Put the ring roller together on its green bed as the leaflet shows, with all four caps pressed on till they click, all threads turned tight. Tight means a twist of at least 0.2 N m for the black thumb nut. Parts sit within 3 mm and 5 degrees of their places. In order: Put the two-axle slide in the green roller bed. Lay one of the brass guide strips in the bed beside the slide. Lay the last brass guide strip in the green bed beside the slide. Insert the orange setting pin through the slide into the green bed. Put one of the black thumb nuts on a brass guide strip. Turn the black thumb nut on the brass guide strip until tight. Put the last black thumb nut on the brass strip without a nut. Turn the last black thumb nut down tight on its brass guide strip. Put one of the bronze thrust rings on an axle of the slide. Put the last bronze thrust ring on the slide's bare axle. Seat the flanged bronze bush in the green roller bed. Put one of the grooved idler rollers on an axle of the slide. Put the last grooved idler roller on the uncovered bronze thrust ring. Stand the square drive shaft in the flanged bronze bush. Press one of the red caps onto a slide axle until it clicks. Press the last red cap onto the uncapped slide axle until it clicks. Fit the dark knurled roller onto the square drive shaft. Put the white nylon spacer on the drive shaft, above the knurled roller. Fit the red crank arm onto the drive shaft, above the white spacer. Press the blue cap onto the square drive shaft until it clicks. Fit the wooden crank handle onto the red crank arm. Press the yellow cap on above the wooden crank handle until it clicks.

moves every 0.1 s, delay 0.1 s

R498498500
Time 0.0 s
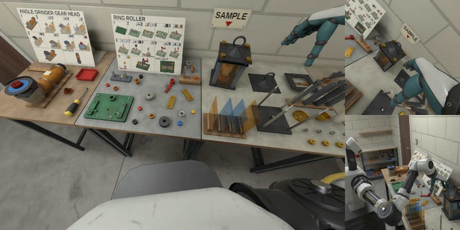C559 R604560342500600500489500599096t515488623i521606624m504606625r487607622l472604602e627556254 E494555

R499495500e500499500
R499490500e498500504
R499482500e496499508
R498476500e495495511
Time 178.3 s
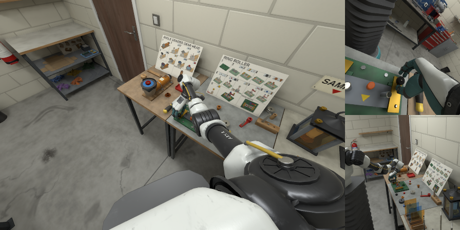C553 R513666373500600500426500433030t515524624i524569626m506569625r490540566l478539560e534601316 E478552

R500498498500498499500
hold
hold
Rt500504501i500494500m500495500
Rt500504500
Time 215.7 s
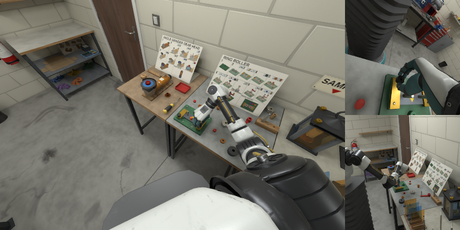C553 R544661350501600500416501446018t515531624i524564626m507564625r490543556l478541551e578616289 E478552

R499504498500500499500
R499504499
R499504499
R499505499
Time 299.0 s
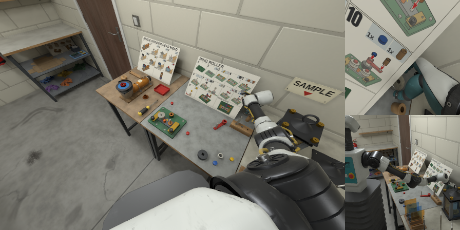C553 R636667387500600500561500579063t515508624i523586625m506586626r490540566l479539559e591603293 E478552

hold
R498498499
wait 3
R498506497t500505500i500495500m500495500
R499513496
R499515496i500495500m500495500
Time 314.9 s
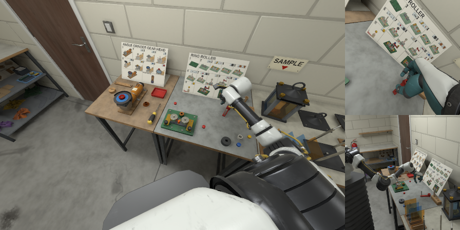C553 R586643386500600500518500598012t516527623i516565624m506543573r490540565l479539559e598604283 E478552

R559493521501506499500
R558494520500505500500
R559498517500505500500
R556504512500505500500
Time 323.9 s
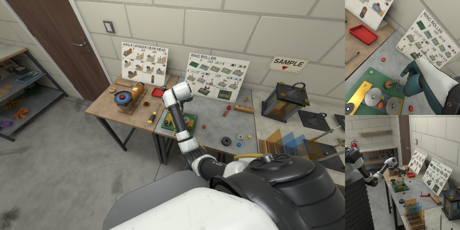C553 R518644378500600500532500595012t515528625i515566625m507544572r490541564l479539558e526628283 E478552

Rm499500502r500500502
Rt500499500i500502500m499500502l500500501
Rt500491502i500512502m499500512
Rt500477502i504525502m499514535
Rt500467499i507532499m499537547r500499501
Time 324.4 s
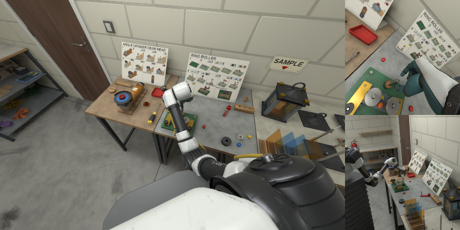C553 R518644378500600500532500595030t515517627i516580628m505544590r490541565l478539559e526628283 E478552

Rt500470496i506523497m500557536l500500501
Ri505514497m501543515
Rm501527501
Rm501511499
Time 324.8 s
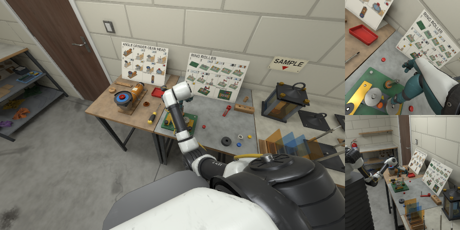C553 R518644378500600500532500595096t515489623i523605625m506598626r490540566l478539560e526628283 E478552

hold
hold
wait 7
R498498499t500502501i500499500m500498500
R492498504500499500500t500518502i500488501m500487500
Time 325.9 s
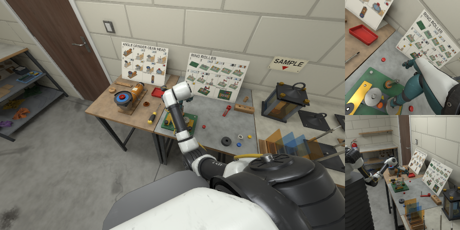C553 R518644378500600500532500595096t515488623i524605624m506606625r490540566l478539560e526628283 E478552

R484499512500498500500i500486501
R475507525500496500500i500487500m500487500
R470517535500493500500t500509499i500489500m500488500
R475529541501485500500t500512500i500488500m500488500
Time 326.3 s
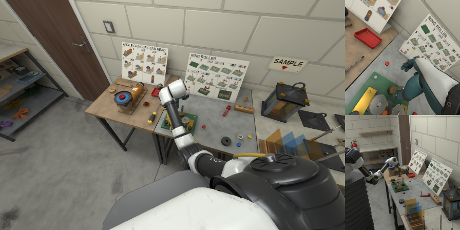C553 R510648387500600499527501596066t515507625i523588625m506588625r490540566l478539560e521623289 E478552

R485537542501477500500t500513500i500488500m500488500
R496538540501474500500t500511500i500488500m500488500
R501534537501473501500t501500500i500499500m500499500
R504529531501477501500t501505499i500497499m500497499r500500498l501500498
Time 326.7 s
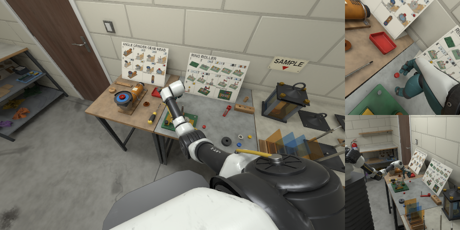C553 R506663403501600499494501600041t515519625i524574625m506575625r490540566l478539560e524615301 E478552

R505523522501484501500t500503500i500497500m500496500r500501500l501500500
R504515512501492500500m500496500r500500501
R502506504502496500500i500500501m500501500r500500501l500500501
Rt500507499i500497500m500498500r500500499l500500499
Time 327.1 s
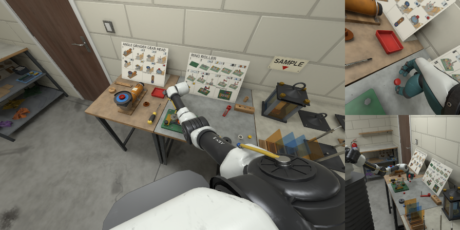C553 R507670409500600499478501598035t515522624i524572626m506573625r490540566l479539560e525608308 E478552

Rt500501500i500499500m500498501r500500499l500500499
Rt500499500l500500501
Rr500500501l500500501
Rt500498500
R500501498t500504500i500494500m500494500
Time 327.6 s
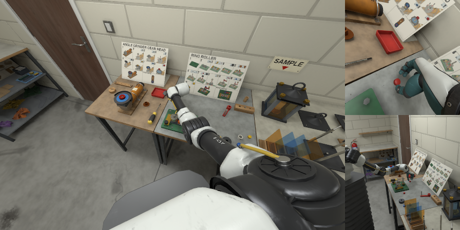C553 R507670409500600500478500598033t515523624i524571626m506571626r490540566l479539560e525609308 E478552

R500507497499501500500
R501510496t500505500i500494499m500494499
R500508497t500504500i500494499m500494499
R500504498t500504500i500495500m500494500
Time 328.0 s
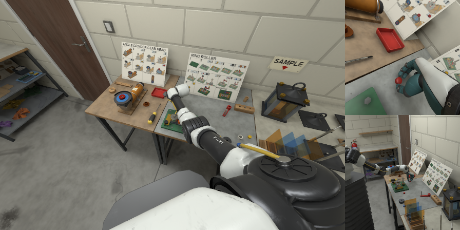C553 R508674409500600499479501598022t515528624i524564625m506564625r490540566l479539560e525608308 E478552

Rt500504500
Rt500499500i500502500m500495500
Rt501508498i499497499m500497498r500500499l500500499
Rt502518494i499492497m500493496r500500497l501500497
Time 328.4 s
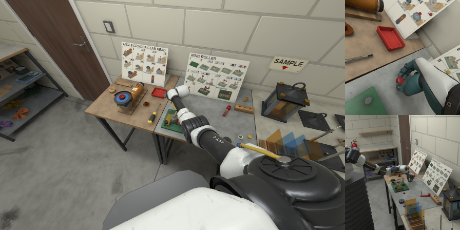C553 R508674409500600499479501598017t515528625i524562625m506560626r490540566l479539560e525608309 E478552

hold
R499497498t501516495r500500497l501501497
R499496498t501516495i498492498m499492497r500500497l501500497
R499492498r500500497l500500498
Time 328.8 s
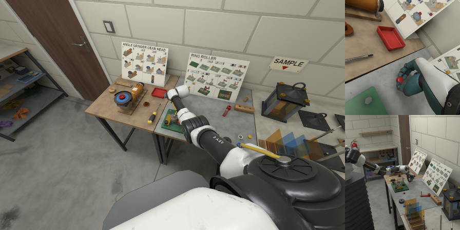C553 R508674409500600499479501598014t516531624i524561625m506560625r490540562l479540556e525608308 E478552

R499486497t501517494m500492496r500500497l500500498
R499481491500499500500i499491497m500492496r500500497l500500498
R497477480500498500500l500501498
R496474472500497500500t501519494i498490496m500491496r500501498l500501498
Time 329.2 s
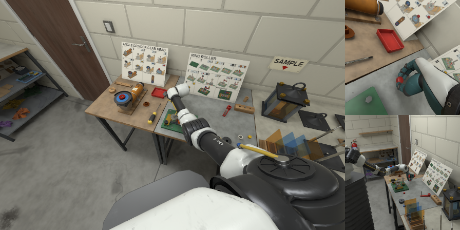C553 R508669407500600499478501598014t516532624i524561625m506560625r490540559l479540553e527613303 E478552

R495472464500495500500t501521493i498489496m500490495
R494471457500494500500t501522492i498488496m499489495r499501499l500501499
R493474451500493500500m499489495r499501499l500501499
R493477448500492500500
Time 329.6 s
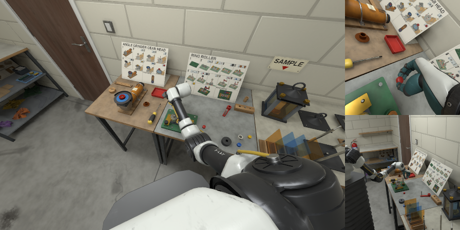C553 R506659392500600500472500596013t515532624i524561625m506559625r490541557l478541552e529624290 E478552

R495483448499493500500
R497491450499494500500r500502499
R499498459499496500500
R501502471
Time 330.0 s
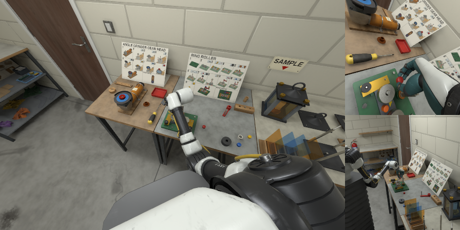C553 R504654373500600501463499593013t515532624i524560625m506559625r490543556l478542551e530631276 E478552

R501502484
R500501493500499499500
hold
hold
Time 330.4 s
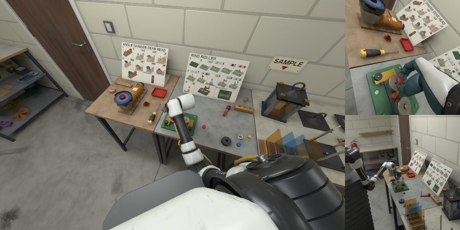C553 R505655367500600501462500592013t515532624i524560625m506559625r490543556l478542551e530633272 E478552

R499499499499500500500
hold
R499499499501500500500
R499500498503500499500
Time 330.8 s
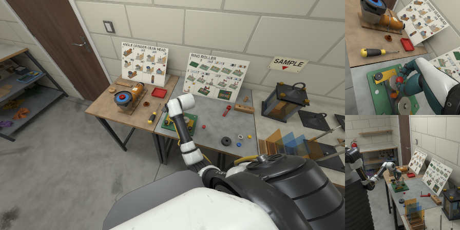C553 R505655367500600500462500592013t515532624i524560625m506559625r490543556l478542551e530633272 E478552

R499502496
R499504497
R499505498
R500506499
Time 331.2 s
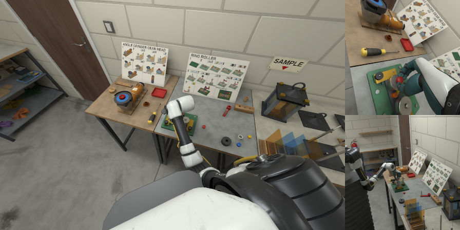C553 R505656366501600502462498592013t515532624i524560625m506559625r490543556l478542551e530633270 E478552

R500506499
hold
hold
hold
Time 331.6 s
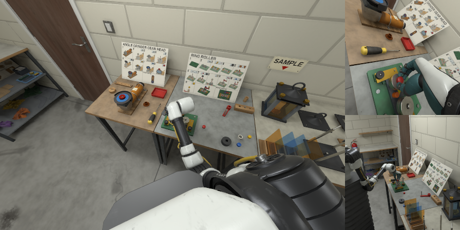C553 R505658366501600502462498592013t515532624i524560625m506559625r490543556l478542551e530633269 E478552

Rt503523492i497487495
R499500499t503525490i497486494m500488494
R499502499
R499504499
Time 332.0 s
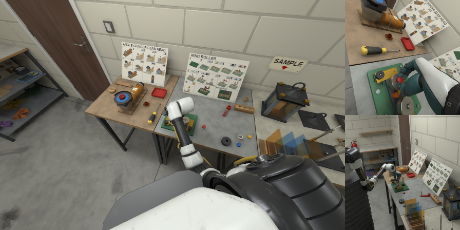C553 R505658367501600503462498592013t515531624i523560625m507559625r490543556l478542551e530633270 E478552

R499507498
R499509498
hold
hold
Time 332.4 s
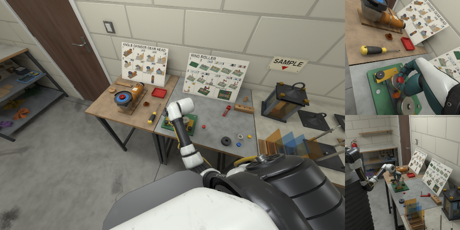C552 R505659367501600503462498592015t514531623i523561625m507561625r490543556l478542551e530633270 E478552

Rt503520493i498490496m499490496
R499506498t501507498i499497499m500497499
R499505498t500499500i500501500m500501500
R499503499t500497500i500503500m500503500
R499498499t500495500i500504500m500504500
R500490498t501490501i500509500m500510500r500498503l500500503
R507478496500498500500t501489501m500511500l500499503
R517471493500497500500t501495501m500506501r500498507l501498506
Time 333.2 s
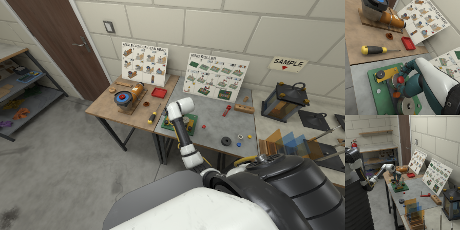C553 R505657366501600502462499592030t515524624i524568625m507569625r490542558l478541553e531633270 E478552

R535478490500495500500t500500501m500501500r500500504l500499503
R549490488500494500500t500502500r500500503l500500503
R557502491499495500500i500500501m500499500r500500502l500500502
R558510496499496501500r500500502
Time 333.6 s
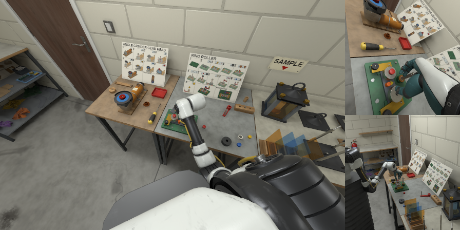C553 R523651362501600502455499589034t515522624i524571625m507572625r490541563l478540558e556633270 E478552

R556517497499496501500r500500502
R554523494499496500500l501500501
R549530489499495500500r500499501
R543533486499495501500r500499501l500499501
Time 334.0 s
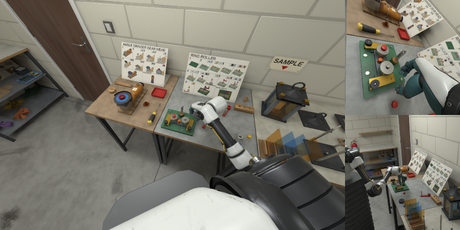C553 R542659361501600501450500587034t515522624i524571626m507572625r490541565l479540559e587621266 E478552

R531529487500496501500
R519520491
R507511495
Rl501500500
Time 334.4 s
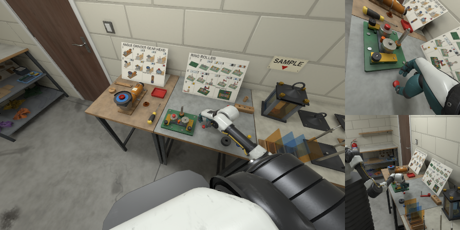C553 R554670357500600500446499584034t515522624i524571626m507572625r490540566l478539560e596614262 E478552

hold
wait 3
R499499500
R499499501
hold
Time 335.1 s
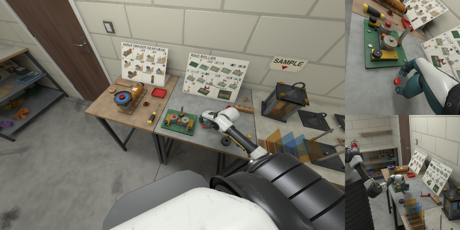C553 R554670356500600500447499584034t515522624i524571626m507572625r490540566l479539560e596615262 E478552

hold
hold
R499505498499499499500t500504500i500494500m500495500
R499510497
R499510498t500504500i500493500m500495500
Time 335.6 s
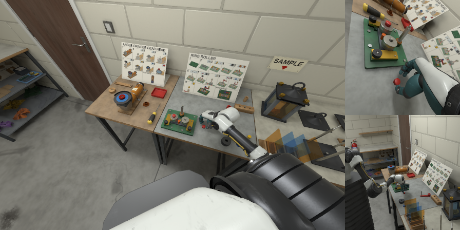C553 R554672356500600500446500584029t515524624i524568626m507569625r490540566l479539560e595616262 E478552

R499507499t500504500i500493500m500495500
Rt500504500i500493499m500495500
Rt500504500i500493499m500495500
Rt500501500m500495500
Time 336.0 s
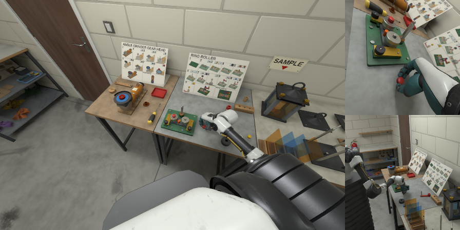C553 R554675356500600500446501584018t515528624i524560626m507563625r490540566l479539560e594617261 E478552

Rt500499500i500499500m500494500
Rt501509498i499497499m499497498r500500499l500500499
Rt502520494i498493497m499494496r500500497l500500497
R499497500i498492497l501500497
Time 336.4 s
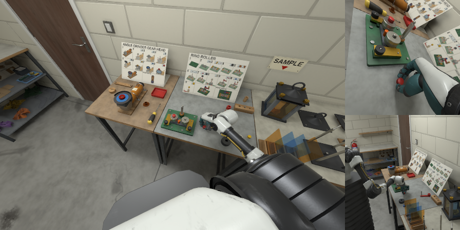C553 R554675356500600500446501584014t516530624i524558625m506560625r490540565l479539558e594617261 E478552

R499495500m500493497r500500497
R499489500t500516495i499492497m500491496r500500497l501501497
R495482501
R482470503500498500500r500500497l500500498
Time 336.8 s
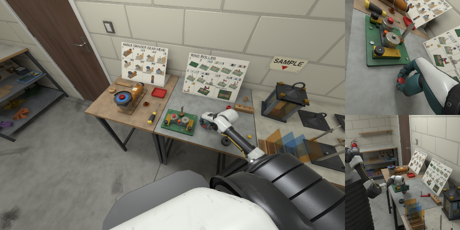C553 R554672356501600500446501584013t515531624i524557625m506561625r490540561l479540555e596615262 E478552

R468460506500496500500r500501497l500500498
R456458508500495500500
R449465509500494500500
R446477508500492500500r500501498l500501499
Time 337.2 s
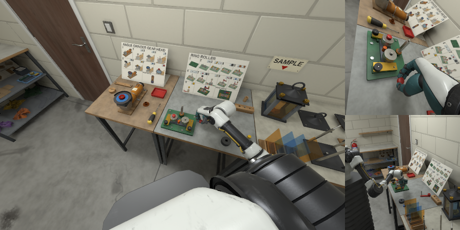C553 R541658358500600500442500581013t515531624i524557625m506561625r490540558l479540553e584622268 E478552

R449488507500490500500
R462498505500492500500
R476502503r499501499l500501499
R489502501500498500500
